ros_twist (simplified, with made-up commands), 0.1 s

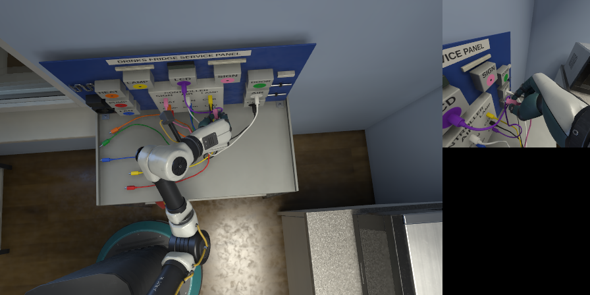R 500 -476 329, 59 -16 -80, -4 -99 16, 2, tips 16 33 124, 17 56 126, 6 44 64, -10 43 56, -22 42 51. Base. Camera 248 -440 1270, 17 -3 -98, -19 -98 0

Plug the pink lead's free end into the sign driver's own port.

twist: {linear: {x: 0.109, y: -0.102, z: 0.034}, angular: {x: 0.30, y: -0.27, z: -0.35}}
gripper: {position: 0.000}
thumb: {thumb_x: 0.004, thumb_y: 0.016, thumb_z: -0.006}
index: {index_x: 0.003, index_y: -0.018, index_z: -0.006}
middle: {middle_x: 0.000, middle_y: 0.000, middle_z: 0.000}
ring: {ring_x: 0.000, ring_y: 0.000, ring_z: 0.000}
little: {little_x: 0.000, little_y: 0.000, little_z: 0.000}
cmd_vel: {linear: {x: 0.000, y: 0.000}, angular: {z: 0.00}}
